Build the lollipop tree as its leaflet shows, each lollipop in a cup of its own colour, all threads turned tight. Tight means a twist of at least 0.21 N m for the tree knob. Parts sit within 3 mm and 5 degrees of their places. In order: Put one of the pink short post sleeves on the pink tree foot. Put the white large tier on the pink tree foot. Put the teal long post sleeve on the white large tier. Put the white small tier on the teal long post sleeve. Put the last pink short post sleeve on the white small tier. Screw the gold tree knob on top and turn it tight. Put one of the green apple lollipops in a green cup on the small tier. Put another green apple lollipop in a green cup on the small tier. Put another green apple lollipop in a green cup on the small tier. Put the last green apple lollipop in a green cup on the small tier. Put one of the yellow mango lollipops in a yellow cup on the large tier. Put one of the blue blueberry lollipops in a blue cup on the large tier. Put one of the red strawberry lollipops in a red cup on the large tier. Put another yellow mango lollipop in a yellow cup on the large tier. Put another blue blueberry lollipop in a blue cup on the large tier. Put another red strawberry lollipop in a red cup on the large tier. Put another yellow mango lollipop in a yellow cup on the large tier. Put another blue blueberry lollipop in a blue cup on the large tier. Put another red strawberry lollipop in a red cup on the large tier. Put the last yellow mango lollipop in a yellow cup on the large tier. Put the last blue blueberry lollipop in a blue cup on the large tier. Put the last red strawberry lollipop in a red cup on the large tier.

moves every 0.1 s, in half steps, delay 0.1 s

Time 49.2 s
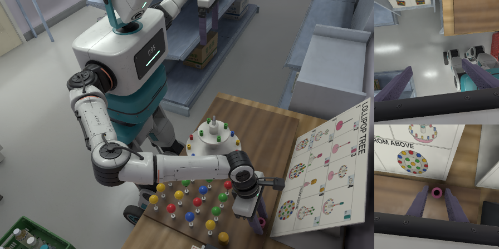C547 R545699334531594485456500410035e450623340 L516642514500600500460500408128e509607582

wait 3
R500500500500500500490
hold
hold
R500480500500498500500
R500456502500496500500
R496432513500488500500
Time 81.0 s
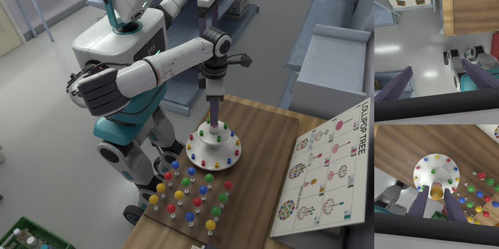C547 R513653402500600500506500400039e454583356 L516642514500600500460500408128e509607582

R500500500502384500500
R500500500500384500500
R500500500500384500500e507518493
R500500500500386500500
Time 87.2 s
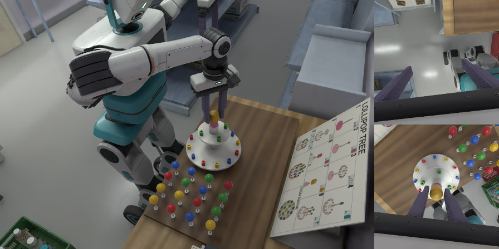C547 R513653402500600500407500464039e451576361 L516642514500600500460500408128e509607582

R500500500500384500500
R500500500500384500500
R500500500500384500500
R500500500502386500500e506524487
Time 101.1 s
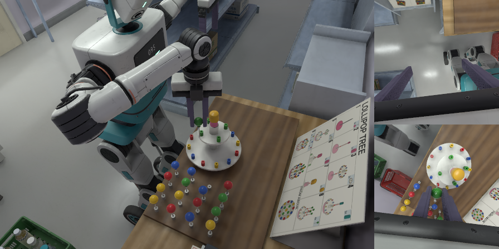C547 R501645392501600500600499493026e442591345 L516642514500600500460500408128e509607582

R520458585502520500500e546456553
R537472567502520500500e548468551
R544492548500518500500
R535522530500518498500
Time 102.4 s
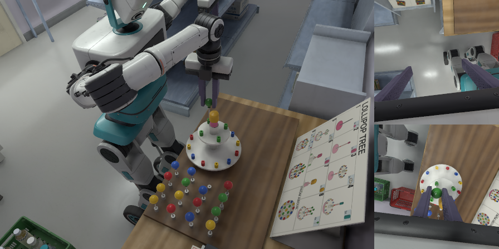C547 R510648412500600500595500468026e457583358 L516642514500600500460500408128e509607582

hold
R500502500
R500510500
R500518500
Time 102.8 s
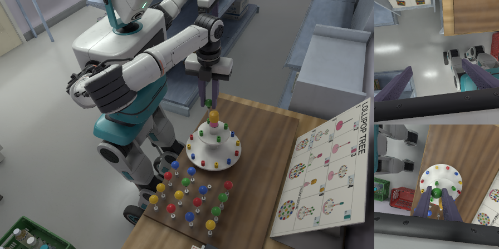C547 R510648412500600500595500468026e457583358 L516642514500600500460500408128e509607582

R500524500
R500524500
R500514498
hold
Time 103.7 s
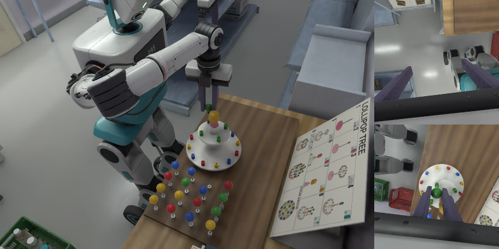C547 R510653412500600500595500468026e458585357 L516642514500600500460500408128e509607582

hold
R500496500
R500476500e495484507
R500452500
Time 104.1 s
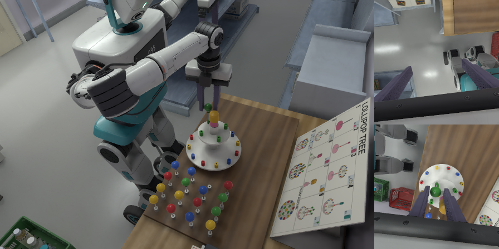C547 R510653412500600500595500468036e458585357 L516642514500600500460500408128e509607582

R497436493500502500500
R493436484500504500500
R483458458500504500500
R473488432500504500503
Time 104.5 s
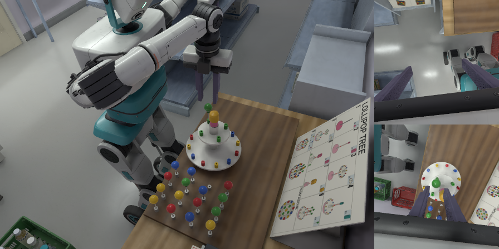C547 R509639409501600500594499466036e455581358 L516642514500600500460500408128e509607582

R468514415500506500500e442522449
R463532410e438530449
R462542412500504502500e438540451
R464550413500506502500e439546455
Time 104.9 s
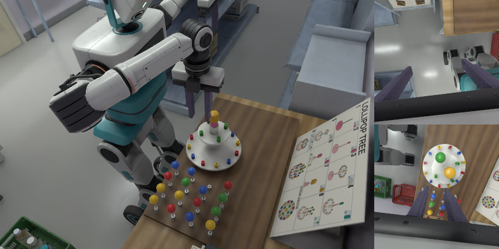C547 R501643391501600501593499463039e442585348 L516642514500600500460500408128e509607582

R466554415498506500500
R467558419498504500500
R469564424498504502500
R472570430500506502500
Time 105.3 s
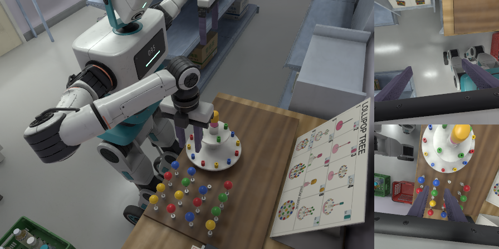C547 R494654374501600500592499460039e428597338 L516642514500600500460500408128e509607582

R480576450500506500500
R487578469498504500500e477526492
R494562487e489518494
R500542498e499514496
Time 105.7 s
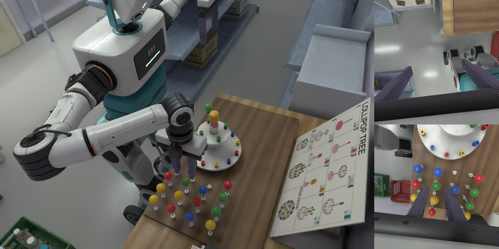C547 R489671362500600500590500456039e419606335 L516642514500600500460500408128e509607582

R500522500
hold
hold
hold
R500512500
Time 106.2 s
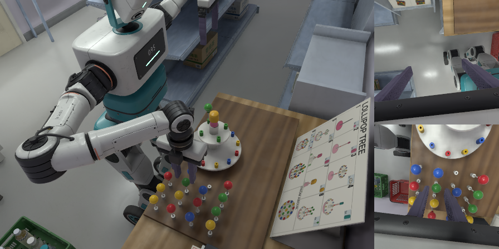C547 R489677362501600500590499456039e419608334 L516642514500600500460500408128e509607582

R500526500
R500534502
R500534502
R500528500
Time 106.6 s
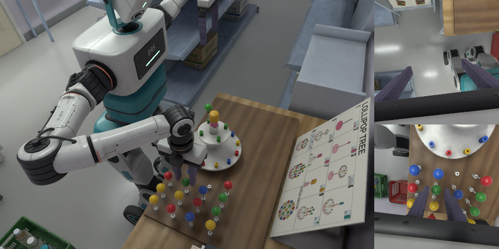C547 R489681362500600500590499456039e420609334 L516642514500600500460500408128e509607582

R500518500
R500510500
hold
hold
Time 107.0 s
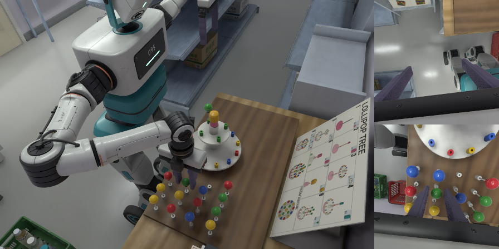C547 R489686362500600500590500456039e420611334 L516642514500600500460500408128e509607582

R500498500500502500482
hold
hold
hold
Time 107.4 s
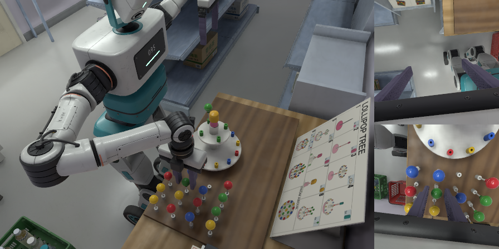C547 R489686362500600500590500455031e420611334 L516642514500600500460500408128e509607582

hold
hold
R500482500500500500493
R500460500500500500504
R500444500
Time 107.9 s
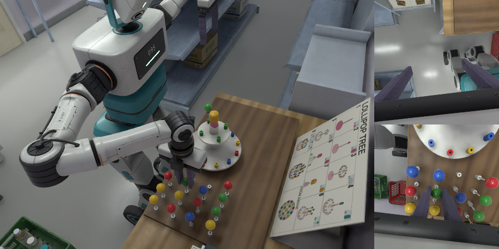C547 R489684362501600500590499455027e420611334 L516642514500600500460500408128e509607582

R502434502500502500500e499474506
R504422511500504502500e509466508
R508412524500506502500e520460512
R517414542500508500500
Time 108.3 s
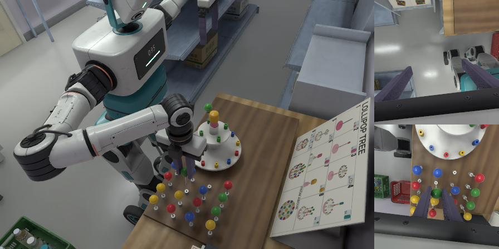C547 R489672363501600500589499454027e420605335 L516642514500600500460500408128e509607582

R521424554502506500500
R527436568502506502500
R529448576500506500500
R532460583500506500500e557452536
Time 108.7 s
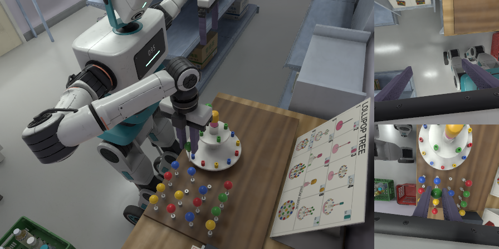C547 R494652375500600500586500449027e429595339 L516642514500600500460500408128e509607582

R532470585502506500500e556454540
R529480576502506500500
R524490561502506498500
R516506539
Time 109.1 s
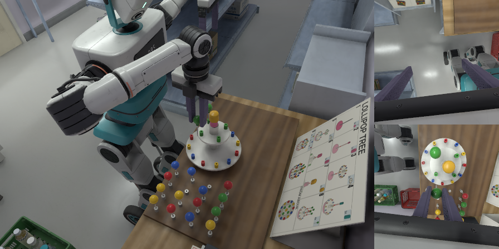C547 R501645393499600500584500445027e442586348 L516642514500600500460500408128e509607582

R507518519
R503514507500500500500
hold
hold
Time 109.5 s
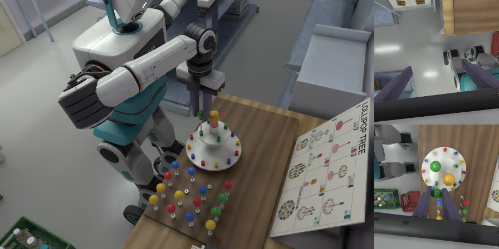C547 R503647399500600500583500444027e446585350 L516642514500600500460500408128e509607582

hold
R500504498
R500508500
hold
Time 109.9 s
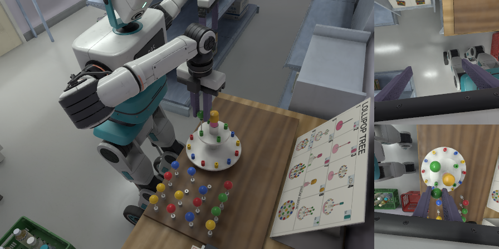C547 R504648398500600500583500444027e446585350 L516642514500600500460500408128e509607582

R500504500
R498510500
R498516500
R500522500
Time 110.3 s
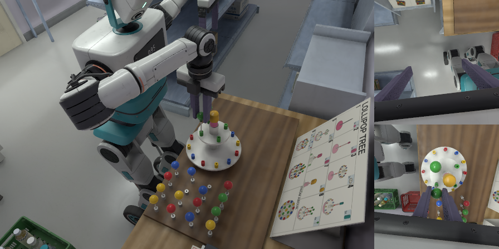C547 R503650399500600500583500444027e446586350 L516642514500600500460500408128e509607582

R500524500
R500516500
hold
hold
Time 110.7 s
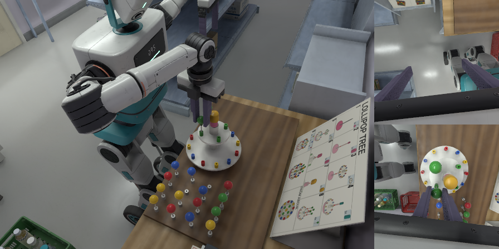C547 R503654399500600500583500444027e447588349 L516642514500600500460500408128e509607582

R500500500500500500510
hold
hold
hold
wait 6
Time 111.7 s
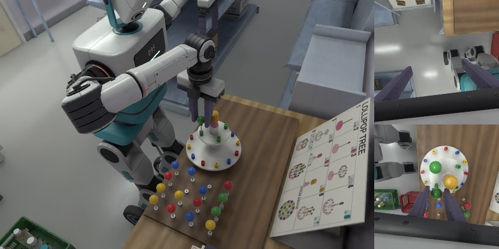C547 R503654399500600500583500444037e447588349 L516642514500600500460500408128e509607582

R500496500
R500476500
R500454498e492480509
R501440494500498500500e490476510
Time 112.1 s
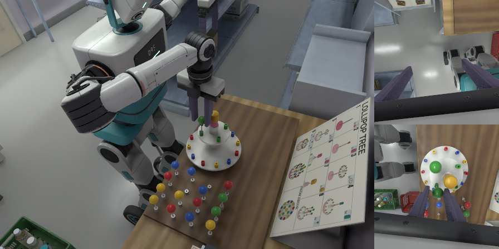C547 R503651399500600500583500444037e447587349 L516642514500600500460500408128e509607582

R502440486e492482509
R510466465500496500500e490498496
R516500442500494500500e490514486
R521528425500494500500
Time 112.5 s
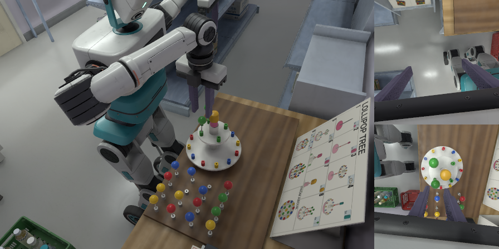C547 R504640395500600500584500446037e444584350 L516642515500600500460500408128e509607582

R523544415500496500503
R524550411500496500500
R524550411498496500500
R526550411498496500500
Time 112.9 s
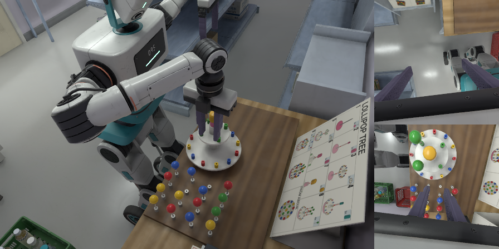C547 R509648376500600501586501449037e442592344 L516642514500600500460500408128e509607582

R526550411498494500500
R523554413498494500500e500526490
R522556421498496498500e501522492
R516564442498496498500
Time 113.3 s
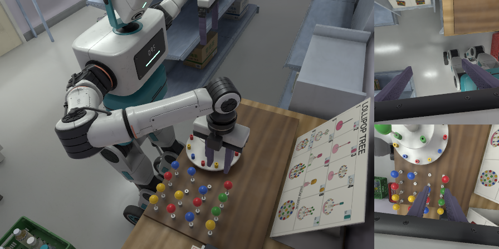C547 R514658359499600501588501452040e441599341 L516642514500600500460500408128e509607582

R510570465498496500500
R505560485
R503542496500498498500
R500520502
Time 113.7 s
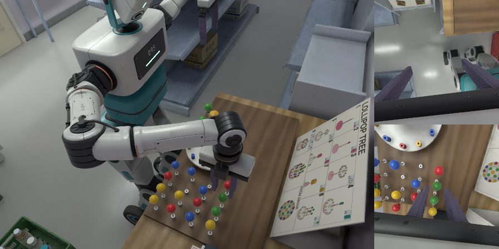C547 R517674347499600500589501455040e443605340 L516642514500600500460500408128e509607582

R500506502
hold
R500500500
R500502500
R500512502
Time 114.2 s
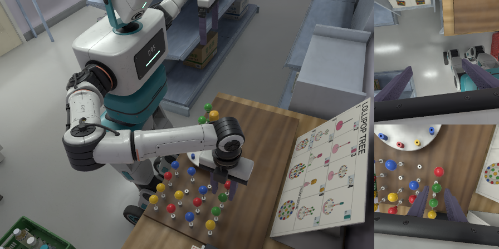C547 R517677348500600501590500455040e442606339 L516642514500600500460500408128e509607582

R502524502
R502532502
R500532502
R498526500
